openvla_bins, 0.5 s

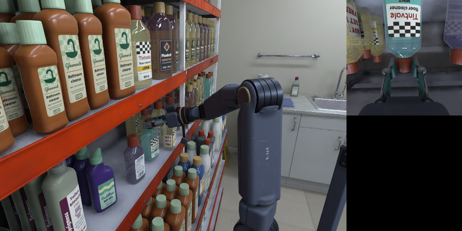R -90 28 824, -89 18 41, -34 33 -88, 36. Camera 474, -1 -94 -34

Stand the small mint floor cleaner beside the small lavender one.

127 133 130 128 128 128 69
